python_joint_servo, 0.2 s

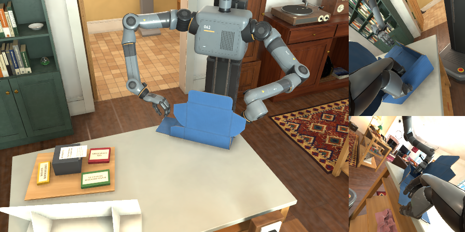R joints 66 78 -119 99 9 43 36, 435 -201 834, 3 37 -93, 3 93 37, 31, tips 16 23 124, 26 71 125, 6 71 124, -15 71 121. L joints 28 54 -36 100 94 -76 -69, 502 195 847, 1 0 -100, 20 98 1, 3, tips 17 -37 123, 24 -58 124, 6 -54 123, -14 -42 57. Torso joints 683. Base. Camera 1755 355 1829, -76 -28 -58, -36 93 1
right.servo_j([1.158, 1.364, -2.077, 1.731, 0.152, 0.755, 0.632])
right.gripper.move(0.031)
right.move_thumb(0.016, 0.023, 0.124)
right.move_index(0.026, 0.071, 0.125)
right.move_middle(0.006, 0.071, 0.124)
right.move_ring(-0.015, 0.071, 0.121)
left.servo_j([0.497, 0.943, -0.621, 1.737, 1.639, -1.330, -1.208])
left.gripper.move(0.003)
left.move_thumb(0.017, -0.037, 0.123)
left.move_index(0.024, -0.058, 0.124)
left.move_middle(0.006, -0.054, 0.123)
left.move_ring(-0.014, -0.042, 0.057)
torso.move(0.683)
base.move(0.000, 0.000, 0.000)

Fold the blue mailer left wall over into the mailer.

right.servo_j([1.158, 1.361, -2.077, 1.728, 0.153, 0.756, 0.634])
right.move_thumb(0.019, 0.024, 0.124)
right.move_index(0.026, 0.073, 0.125)
right.move_ring(-0.015, 0.070, 0.121)
left.servo_j([0.501, 0.937, -0.627, 1.726, 1.637, -1.333, -1.217])
left.gripper.move(0.000)
left.move_thumb(0.021, -0.072, 0.105)
left.move_index(0.022, -0.038, 0.114)
left.move_middle(0.006, -0.040, 0.115)
